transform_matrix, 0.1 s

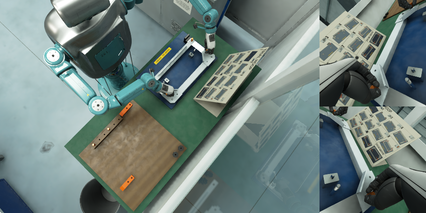R 530 62 75, 0 0 -100, 86 50 0, 4, tips 15 36 124, 21 54 125, 4 56 125. L 530 459 74, 0 0 -100, -87 50 0, 4, tips 15 -36 124, 21 -53 124, 4 -57 125. Base. Camera 729 -230 1201, -15 17 -97, 74 67 0
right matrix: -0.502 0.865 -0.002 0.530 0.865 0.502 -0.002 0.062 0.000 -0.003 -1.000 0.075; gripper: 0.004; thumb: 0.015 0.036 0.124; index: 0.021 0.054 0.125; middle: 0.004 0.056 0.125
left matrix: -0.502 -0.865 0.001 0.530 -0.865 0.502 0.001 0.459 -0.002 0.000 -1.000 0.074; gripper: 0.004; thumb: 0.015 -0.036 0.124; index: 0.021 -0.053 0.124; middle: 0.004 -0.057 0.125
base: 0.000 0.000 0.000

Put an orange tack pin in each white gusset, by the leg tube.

right matrix: -0.502 0.865 -0.003 0.530 0.865 0.502 -0.002 0.062 0.000 -0.004 -1.000 0.074; gripper: 0.000; thumb: 0.014 0.043 0.122; index: 0.020 0.050 0.124; middle: 0.004 0.053 0.124
left matrix: -0.501 -0.865 0.000 0.530 -0.865 0.501 0.002 0.457 -0.002 0.001 -1.000 0.073; gripper: 0.000; thumb: 0.014 -0.041 0.122; index: 0.021 -0.051 0.124; middle: 0.004 -0.054 0.123
